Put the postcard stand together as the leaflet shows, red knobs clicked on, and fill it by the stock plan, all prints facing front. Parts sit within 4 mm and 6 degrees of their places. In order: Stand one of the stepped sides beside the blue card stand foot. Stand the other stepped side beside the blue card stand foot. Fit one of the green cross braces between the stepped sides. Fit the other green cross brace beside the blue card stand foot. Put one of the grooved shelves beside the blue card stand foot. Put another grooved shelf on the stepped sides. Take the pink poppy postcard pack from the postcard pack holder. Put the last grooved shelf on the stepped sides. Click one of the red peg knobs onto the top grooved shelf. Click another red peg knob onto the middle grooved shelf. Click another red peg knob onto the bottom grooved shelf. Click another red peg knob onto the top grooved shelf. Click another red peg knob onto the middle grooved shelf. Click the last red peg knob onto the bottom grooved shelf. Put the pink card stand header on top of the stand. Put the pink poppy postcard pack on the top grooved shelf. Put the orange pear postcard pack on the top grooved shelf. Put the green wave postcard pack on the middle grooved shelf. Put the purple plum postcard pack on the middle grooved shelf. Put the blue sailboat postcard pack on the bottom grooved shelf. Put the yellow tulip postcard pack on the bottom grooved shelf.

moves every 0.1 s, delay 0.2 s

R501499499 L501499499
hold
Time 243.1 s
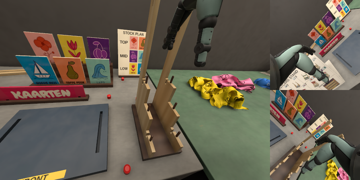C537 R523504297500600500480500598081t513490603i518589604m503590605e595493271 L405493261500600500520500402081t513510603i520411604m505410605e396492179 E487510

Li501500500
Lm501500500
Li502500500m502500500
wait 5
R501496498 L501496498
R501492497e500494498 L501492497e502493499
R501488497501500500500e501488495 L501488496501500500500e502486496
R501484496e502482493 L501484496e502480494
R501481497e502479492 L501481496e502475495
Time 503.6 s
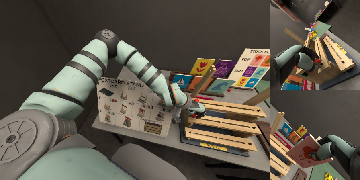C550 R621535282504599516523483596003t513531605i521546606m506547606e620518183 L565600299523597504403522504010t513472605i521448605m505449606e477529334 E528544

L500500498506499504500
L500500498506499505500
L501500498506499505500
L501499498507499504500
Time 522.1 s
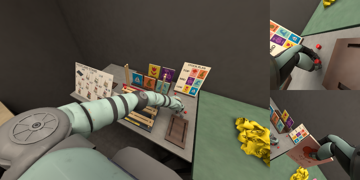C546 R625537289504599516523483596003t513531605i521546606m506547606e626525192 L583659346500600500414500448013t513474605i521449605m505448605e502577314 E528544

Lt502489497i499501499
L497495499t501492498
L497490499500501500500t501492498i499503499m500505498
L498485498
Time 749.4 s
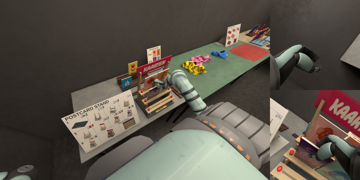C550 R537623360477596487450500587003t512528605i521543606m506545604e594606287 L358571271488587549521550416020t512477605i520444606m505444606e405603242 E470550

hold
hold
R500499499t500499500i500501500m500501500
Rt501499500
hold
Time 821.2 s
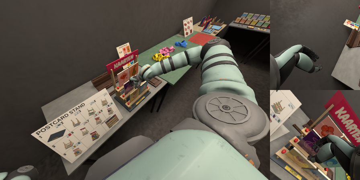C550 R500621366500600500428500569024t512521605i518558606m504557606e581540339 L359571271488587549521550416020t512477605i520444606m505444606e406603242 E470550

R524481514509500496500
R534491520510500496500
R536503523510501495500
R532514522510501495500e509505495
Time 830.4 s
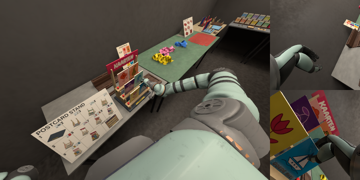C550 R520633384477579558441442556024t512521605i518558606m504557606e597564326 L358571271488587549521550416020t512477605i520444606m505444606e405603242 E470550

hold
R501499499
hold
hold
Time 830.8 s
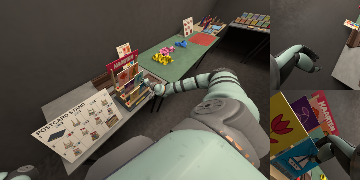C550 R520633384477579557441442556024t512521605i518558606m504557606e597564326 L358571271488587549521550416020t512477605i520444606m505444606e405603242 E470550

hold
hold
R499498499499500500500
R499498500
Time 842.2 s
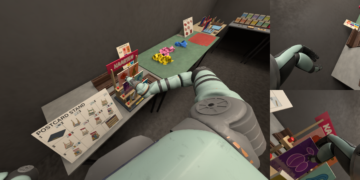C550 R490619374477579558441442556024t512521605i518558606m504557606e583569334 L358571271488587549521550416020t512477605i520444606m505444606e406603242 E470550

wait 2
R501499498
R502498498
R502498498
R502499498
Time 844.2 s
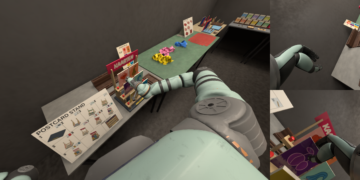C550 R491619373477579557441442556024t512521605i518558606m504557606e583569334 L358571271488587549521550416020t512477605i520444606m505444606e406603242 E470550

R500492500
R501489499
R501488498
R502487497
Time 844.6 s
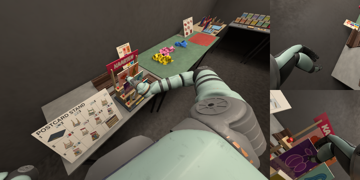C550 R491617373477579557441442556024t512521605i518558606m504557606e584568334 L358571271488587549521550416020t512477605i520444606m505444606e406603242 E470550

R508486492
R516487485500500499500e513487496
R524497478e518491491
R527509475499500499500e519497488
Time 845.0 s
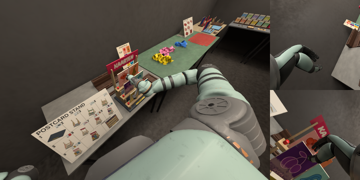C550 R494611370478579557441442556024t512521605i518558606m504557606e588563333 L359571271488587549521550416020t512477605i520444606m505444606e406603242 E470550

R520525481e510510490
R510536491e500521493
R503535497e496523495
R501528498e494518497
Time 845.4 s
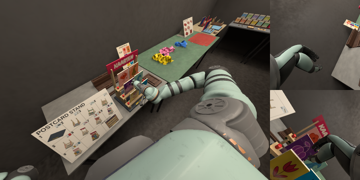C550 R502621362478579557441443557024t512521605i518558606m504557606e592567329 L358571271488586549521550416020t512477605i520444606m505444606e405603242 E470550

R500521498
R500514499
R499507501
R497501503
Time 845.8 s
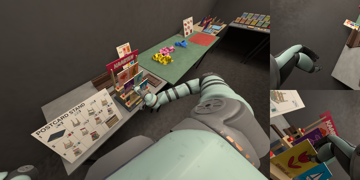C550 R502632362478580557440443557024t512521605i518558606m504557606e591573327 L358571271488587549521550416020t512477605i520444606m505444606e406603242 E470550

R496499503
R495499503
R495498504
R496498503
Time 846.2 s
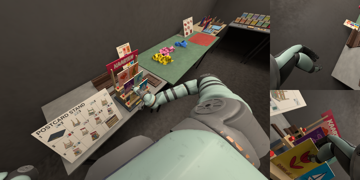C550 R500633364478580557441443557024t512521605i518558606m504557606e589574328 L358571271488587549521550416020t512477605i520444606m505444606e405603242 E470550

R497498502
R498498502
R499499501
R499499500
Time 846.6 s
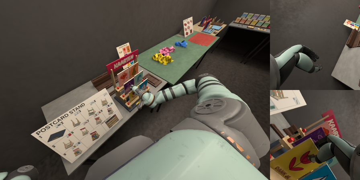C550 R499633365478580557440443557024t512521605i518558606m504557606e588575329 L358571271488587549521550416020t512477605i520444606m505444606e406603242 E470550

hold
hold
R502498498
R503498497
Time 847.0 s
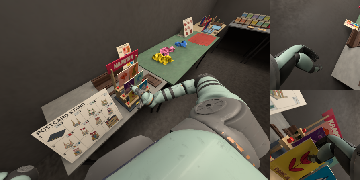C550 R498633365478580557440443557024t512521605i518558606m504557606e587575329 L358571271488587549521550416020t512477605i520444606m505444606e406603242 E470550

R503499497
R503499497
hold
R502498498
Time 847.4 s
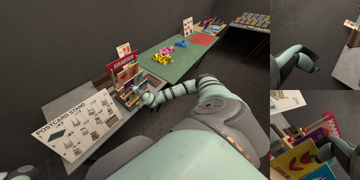C550 R500633365478580557440443557024t512521605i518558606m504557606e588575329 L358571271488587549521550416020t512477605i520444606m505444606e406603242 E470550

hold
hold
hold
R501499498
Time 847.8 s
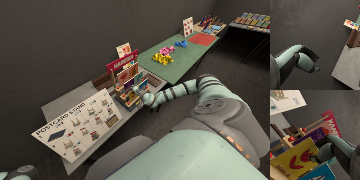C550 R500633364478580557440443557024t512521605i518558606m504557606e589575328 L358571271488587549521550416020t512477605i520444606m505444606e406603242 E470550

R502499497
hold
R501498498
hold
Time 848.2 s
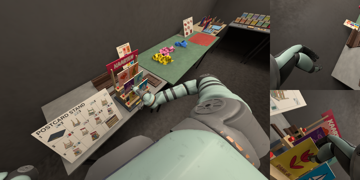C550 R500633364478580557440443557024t512521605i518558606m504557606e589575328 L358571271488587549521550416020t512477605i520444606m505444606e406603242 E470550

R501499499
R501499499
hold
R501498498
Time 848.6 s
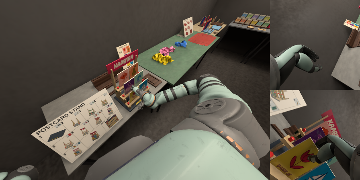C550 R501633364478580557440443557024t512521605i518558606m504557606e589575328 L358571271488587549521550416020t512477605i520444606m505444606e406603242 E470550

hold
hold
hold
hold
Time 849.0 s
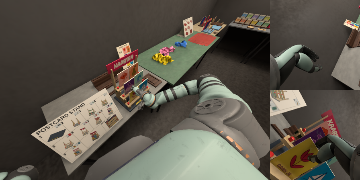C550 R501633363478580557440443557024t512521605i518558606m504557606e589575328 L358571271488587549521550416020t512477605i520444606m505444606e406603242 E470550

R500499500
R500499501
R499497501
R499495500
R500492499
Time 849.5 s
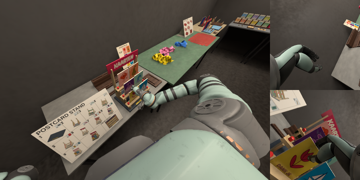C550 R500633364478580557440443557024t512521605i518558606m504557606e589574328 L358571271488587549521550416020t512477605i520444606m505444606e406603242 E470550

R500489499e500493503
R500487499e500492503
R502486499e503491502
R508482498e508486500
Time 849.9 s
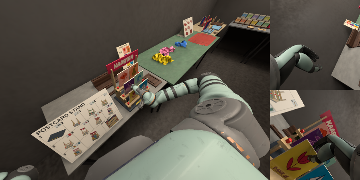C550 R500629364478580557440443557024t512521605i518558606m504557606e590572329 L358571271488587549521550416020t512477605i520444606m505444606e406603242 E470550

R516478498e515479497
R528477502e522471492
R539480507e527464487
R543481509e527461483
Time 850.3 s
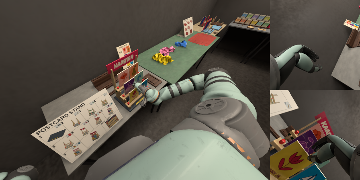C550 R508620364478580557440443557024t512521605i518558606m504557606e597562327 L358571271488587549521550416020t512477605i520444606m505444606e406603242 E470550

R544481509e523461481
R542482509e520462480
R539483508e516465480
R531485506e510472484
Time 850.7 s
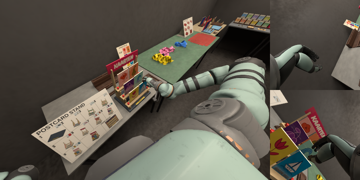C550 R526613368478580556440443557024t512521605i518558606m504557606e607545319 L358571271488587549521550416020t512477605i520444606m505444606e405603242 E470550

R522489503
R512494501
hold
hold
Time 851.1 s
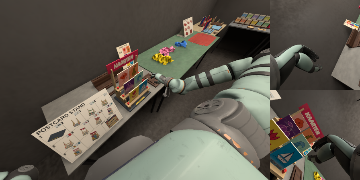C550 R537608370478580556440443557024t512521605i518558606m504557606e610536314 L358571271488587549521550416020t512477605i520444606m505444606e406603242 E470550

hold
Rt501495500i502504500m502505500 Lt500504500i500496500m500496500
Rt501490500i502509500m502510500 Lt500510500i500490500m500490500
Rt501485500i502514500m501515500 Lt500515500i500485500m500485500
Rt500482500i501517500m500517500 Lt500518500i500483500m500482500
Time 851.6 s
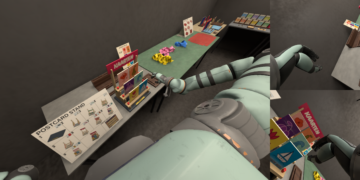C550 R537608370478580557440443557031t513518605i519562606m505561606e610536313 L358571271488587549521550416027t512480605i520441606m505441606e406603242 E470550

Rt500481499i501518499m500518499 Lt500519499i500482499m500482499
Rt500481498i500518498m500518499 Lt500519499i500485500m500482500
Lt501515498i500488499m500486499
Rm500507500 Li500492499
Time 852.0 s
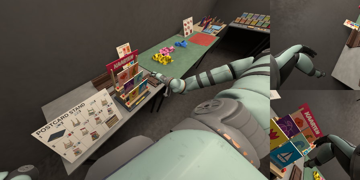C550 R537608370478580557440443557074t513496605i520583605m505583605e610536313 L358571271488587549521550416070t512502605i520419606m506419606e406603242 E470550

Li500496499
hold
hold
hold
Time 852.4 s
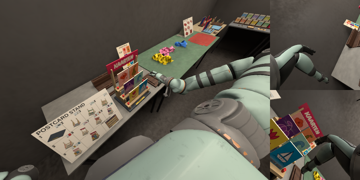C550 R537608370478580557440443557081t513489603i520589604m505590605e610536313 L358571271488587549521550416081t513510603i520412605m506411605e406603242 E470550

hold
hold
hold
hold
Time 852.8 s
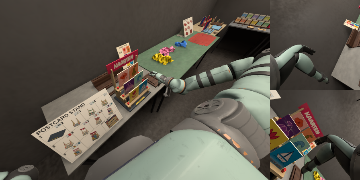C550 R537608370478580557440443557081t513489603i520589604m505590605e610536313 L358571271488587549521550416081t513511603i520411604m506411605e406603242 E470550

hold
hold
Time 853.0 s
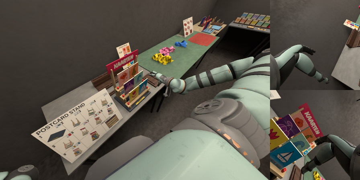C550 R537608370478580557440443557081t513489603i520589604m505590605e610536313 L358571271488587549521550416081t513511603i520411604m506411605e406603242 E470550

hold
hold
hold
hold
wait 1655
done
